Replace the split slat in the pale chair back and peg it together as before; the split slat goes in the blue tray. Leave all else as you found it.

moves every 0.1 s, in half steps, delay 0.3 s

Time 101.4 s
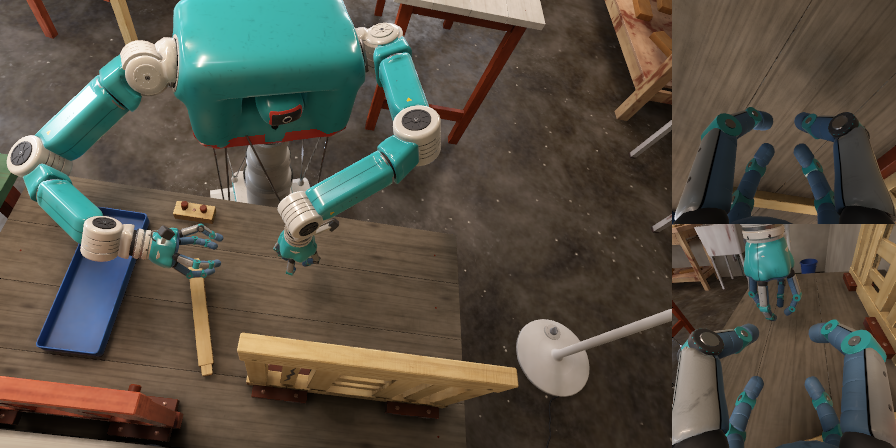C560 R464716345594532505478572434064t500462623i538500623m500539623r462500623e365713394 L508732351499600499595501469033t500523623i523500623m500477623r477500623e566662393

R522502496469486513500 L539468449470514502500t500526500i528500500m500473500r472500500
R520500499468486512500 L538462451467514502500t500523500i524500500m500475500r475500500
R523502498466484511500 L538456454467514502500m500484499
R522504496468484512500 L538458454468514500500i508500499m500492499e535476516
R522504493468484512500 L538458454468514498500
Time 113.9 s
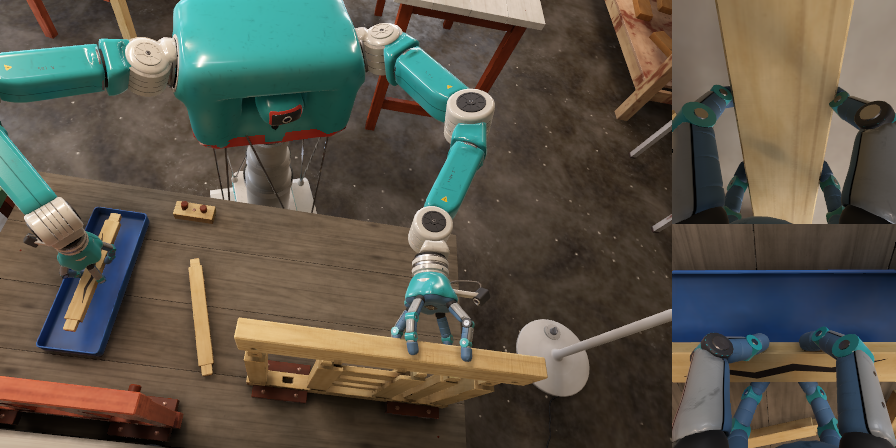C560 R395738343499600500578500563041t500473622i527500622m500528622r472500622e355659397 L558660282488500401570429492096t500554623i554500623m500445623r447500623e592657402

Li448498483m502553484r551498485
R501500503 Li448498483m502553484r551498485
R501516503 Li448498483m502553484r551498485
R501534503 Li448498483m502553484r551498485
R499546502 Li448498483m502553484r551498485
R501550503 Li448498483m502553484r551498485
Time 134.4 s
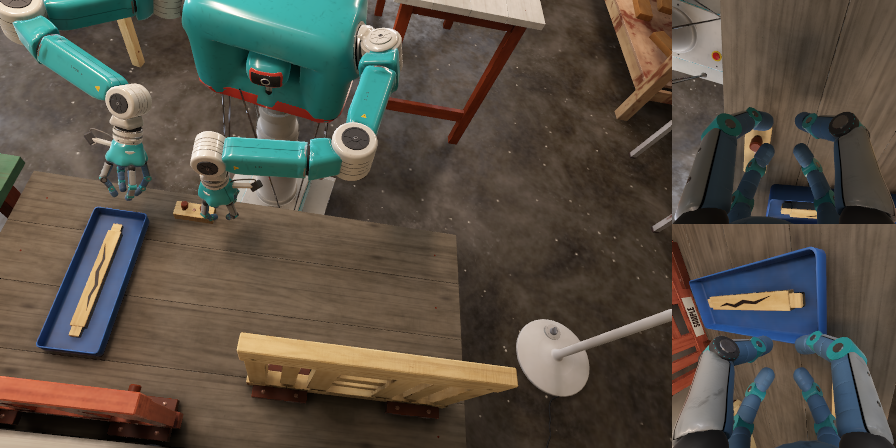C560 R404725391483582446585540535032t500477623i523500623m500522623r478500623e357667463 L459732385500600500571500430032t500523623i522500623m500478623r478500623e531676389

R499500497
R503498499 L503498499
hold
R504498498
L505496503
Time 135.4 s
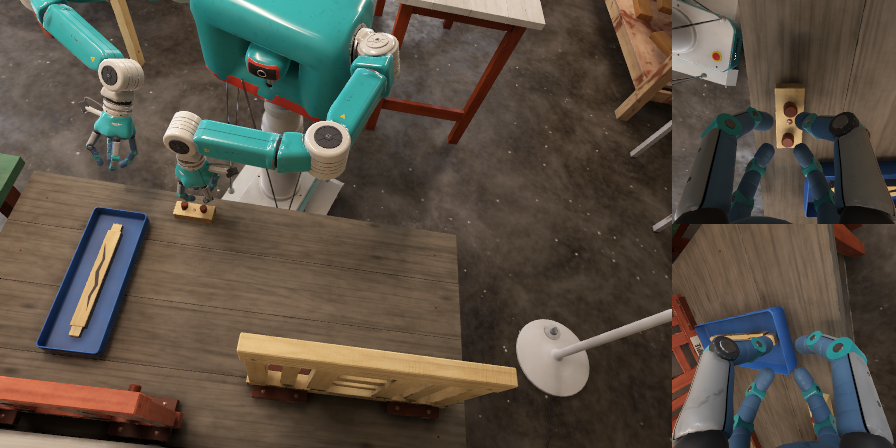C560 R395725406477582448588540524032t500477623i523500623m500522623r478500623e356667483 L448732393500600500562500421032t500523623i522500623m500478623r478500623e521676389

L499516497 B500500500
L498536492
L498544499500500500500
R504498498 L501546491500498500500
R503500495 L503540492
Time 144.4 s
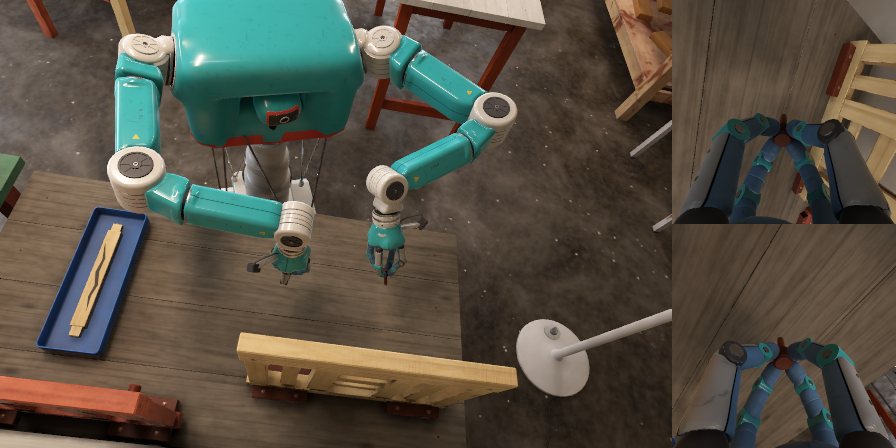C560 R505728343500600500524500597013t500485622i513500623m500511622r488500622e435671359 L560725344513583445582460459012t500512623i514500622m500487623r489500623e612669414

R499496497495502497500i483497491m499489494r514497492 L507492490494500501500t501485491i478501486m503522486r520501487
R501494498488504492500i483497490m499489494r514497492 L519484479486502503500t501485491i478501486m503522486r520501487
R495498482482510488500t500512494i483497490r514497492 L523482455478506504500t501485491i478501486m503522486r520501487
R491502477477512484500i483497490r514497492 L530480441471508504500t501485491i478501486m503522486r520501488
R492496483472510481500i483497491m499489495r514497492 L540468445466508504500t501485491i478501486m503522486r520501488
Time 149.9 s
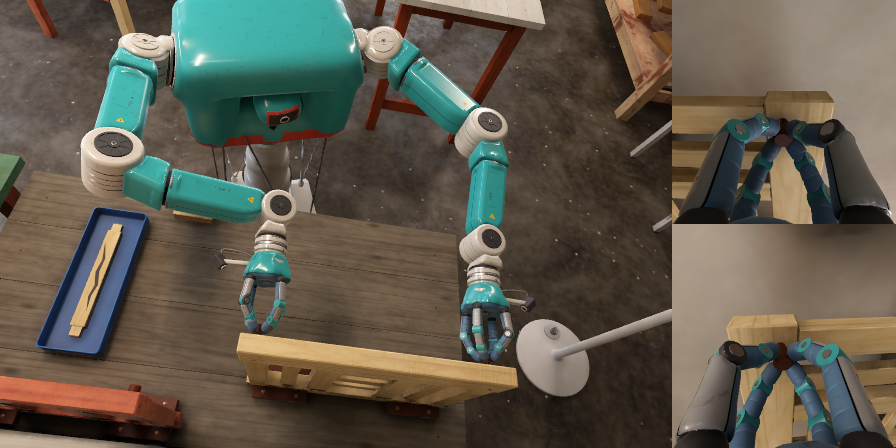C560 R492682296493510401571570502013t500485622i513500623m500512622r488500622e427659360 L593683286487502401570429489012t500512623i514500622m500487623r489500623e609679411

R496498481t500512494i483496490m498491496r514495492 L498494482t501485491i477501485m504522486r518501489
R498498492i483495490m498491495r515495492 L498494492t501485491i477501485m504522486r518501489
Ri482495490m498490495r516495491 L498496499t501485491i478501486m504522486r518501489
Rt500514492i481495489m498489494r517495490 Lt501485491i478501486m504522487r518501489
Rt500515492i480495488m498488494r518495490 Lt501485491i478501486m504522487r518501489
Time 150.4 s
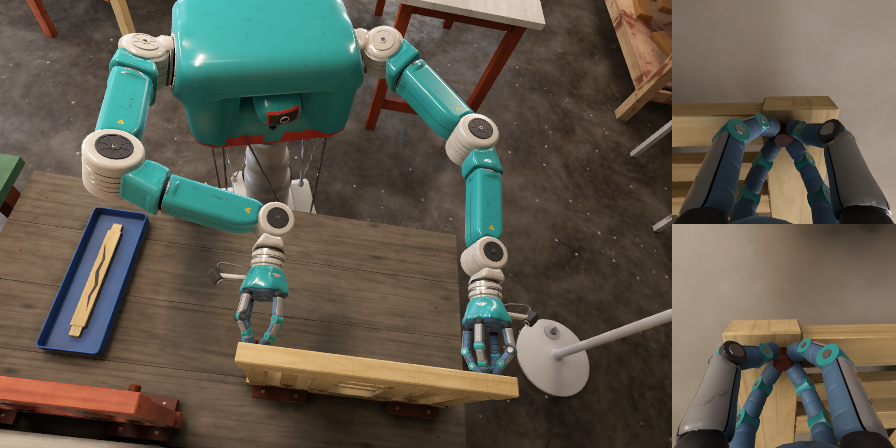C560 R492681290493510401572570502013t500485622i513500622m500512622r488500622e427660359 L592683281487503401570430489012t500512623i514500622m500487623r489500622e603678406

Rt500508496i489497494m499493497r510497495 Lt501491495i487501493m503513493r511501494
Rt500501500i499500500m500499500r501500500 Lt500499500i499500500m500501500r501500500
Rt500498500i501500500m500501500r499500500 Lt500501500i501500500m500499500r499500500
Rt500497500i502500500m500503500r498500500 Lt500502500i502500500m500498500r498500500
R498498499t500497499i503500499m500503499r497500499 Lt500503499i503500499m500497499r497500499
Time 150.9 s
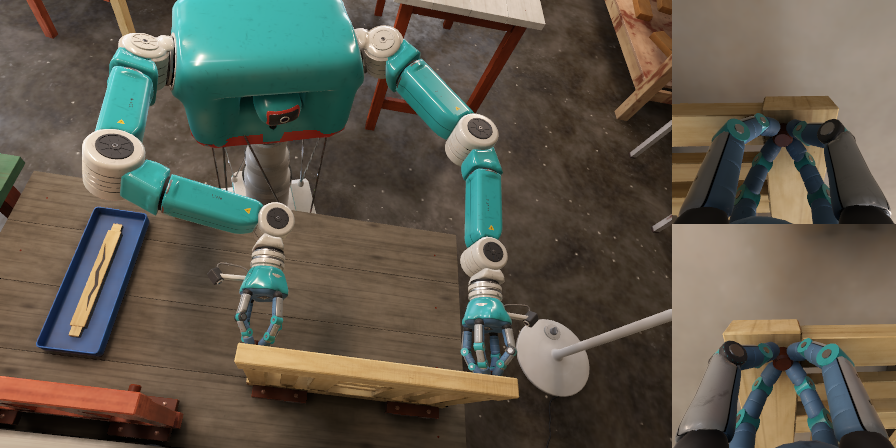C560 R492681290493510401572570502014t500484623i514500623m500512623r487500623e427660359 L592683281487503401570430489013t500513623i515500623m500487623r488500623e603678406

Rt500498500m500503500 Lt500505500i504500500m500495500r494500500
Rt500498500i502500500m500502500 Li504500500m500494500
Rr499500500 Li501500500
R499496504t500498501 L499498504m500496500
R501496513 L501498513i500500501m500498500
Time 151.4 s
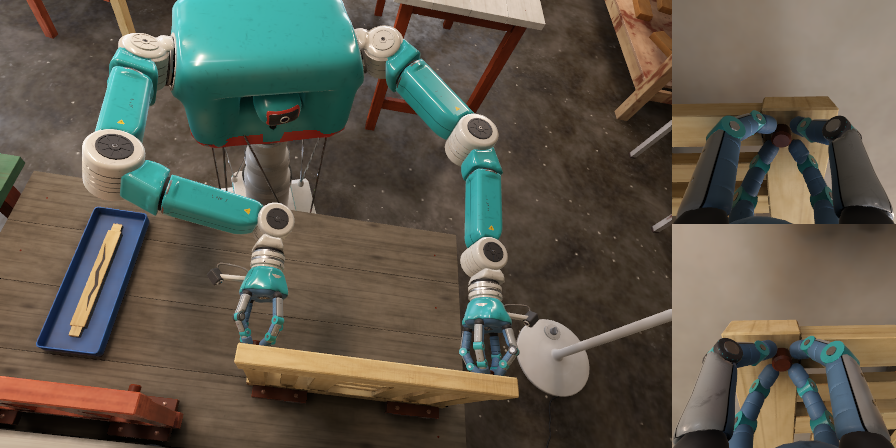C560 R492682290493510401572570502020t500482622i517500622m500515622r484500622e427660359 L592683281487502401570430489023t500518623i519500623m500482623r482500623e603678406

R500494522t500489501i509500500m500510500r490500501 L503496521t500508500i507500501m500493500r492500500
R501492527t500481501i518500501m500519501r481500501 L504496527t500516500i516500500m500486500r484500500
R503492536i518500501m500519501r482500501 L504496537t500516500i516500500m500486500r484500500
R503490553t500488499e505484503 L505496554
R504488573t500497500 L509496573
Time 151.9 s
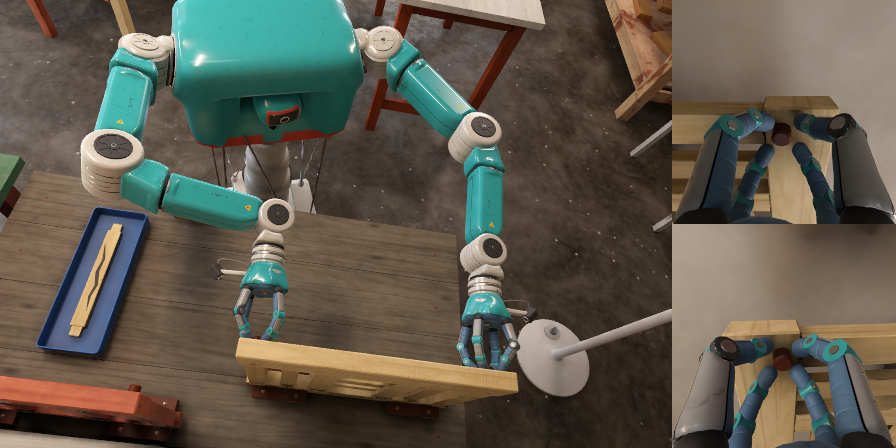C560 R492681294493510401571570502038t500472623i524500623m500523623r476500623e427660359 L593683284487502401570429489040t500527623i526500623m500474623r475500623e607679409

R506486591 L513494593t500501500
R506486598t500502501 L512496597500502500500m500499500
R506488595 L511496594
R504490580t500501500 L508496582
R503492560 L505496561
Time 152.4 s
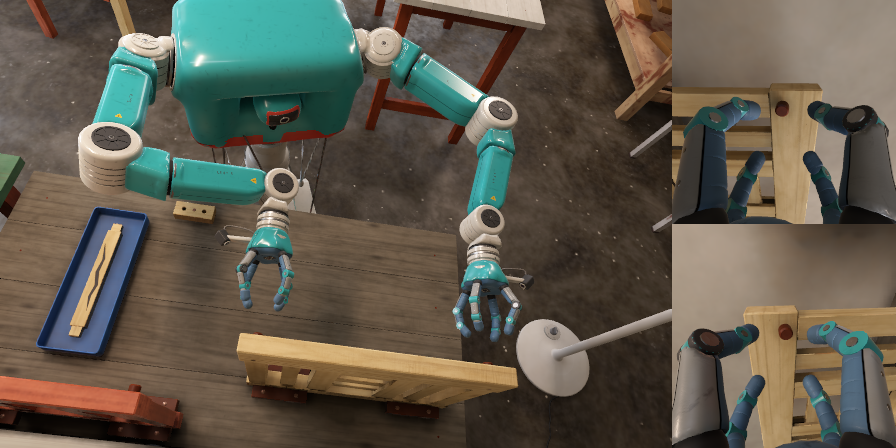C560 R493679314493510401571570502061t500462623i536500623m500536623r464500623e428656360 L595682304487502401570429489060t500537623i537500623m500464623r464500623e622679427

R503494538 L504496537
R501496517 L502498516
R499496504
hold
L499496502
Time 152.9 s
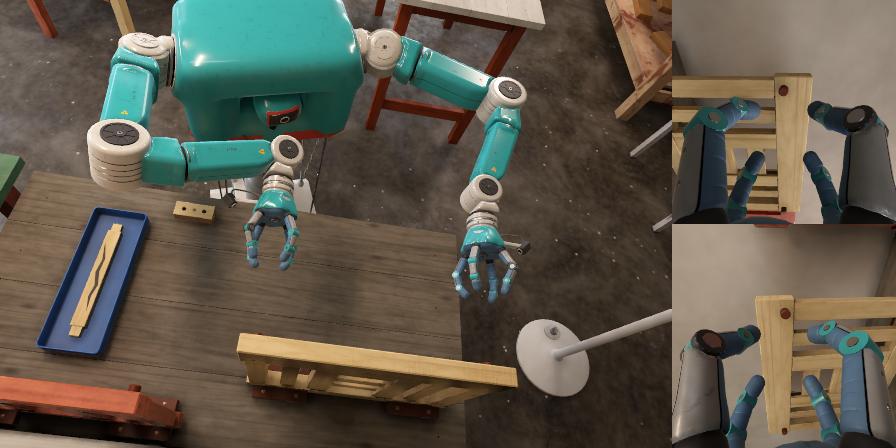C560 R494678327493510401571570502060t500463623i537500623m500536623r464500623e431655361 L597682318487502401570429489060t500537623i537500623m500464623r464500623e628678439

hold
hold
hold
hold
hold
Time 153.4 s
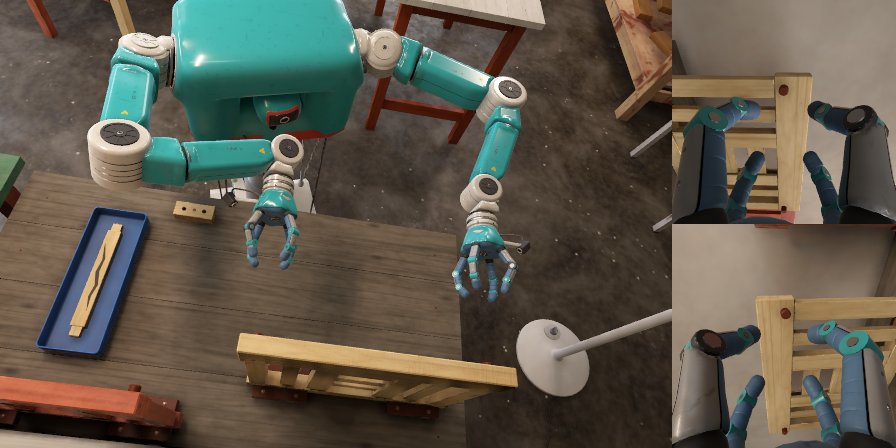C560 R494678327493510401571570502060t500463623i537500623m500536623r464500623e431655361 L597682318487502401570429489060t500537623i537500623m500464623r464500623e628679439

hold
hold
hold
hold
hold
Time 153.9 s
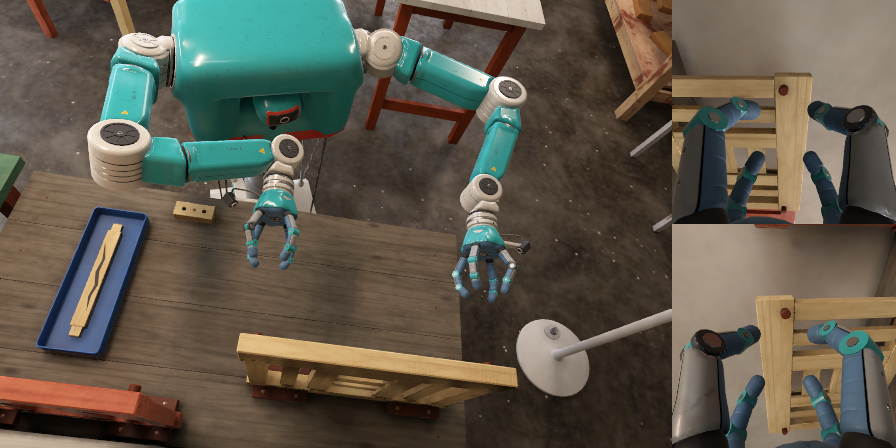C560 R494678327493510401571570502060t500463623i537500623m500536623r464500623e431655361 L597682318487502401570429489060t500537623i537500623m500464623r464500623e628679439

hold
hold
hold
hold
hold
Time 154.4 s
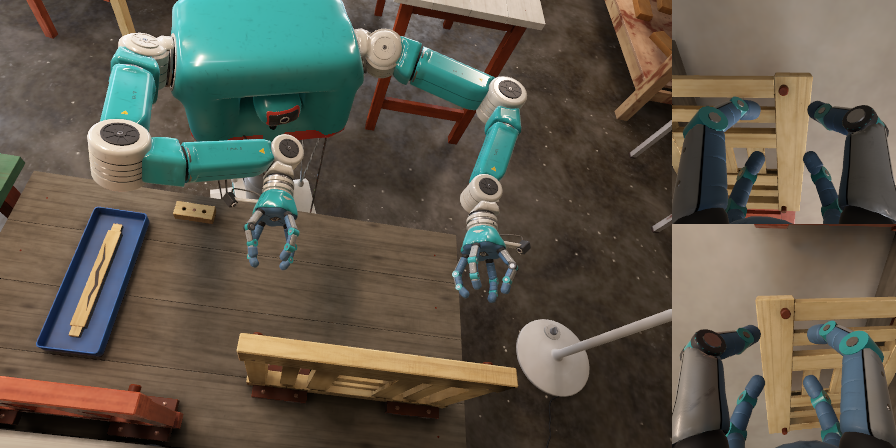C560 R494678327493510401571570502060t500463623i537500623m500536623r464500623e431655361 L597682318487502401570429489060t500537623i537500623m500464623r464500623e628679439

done
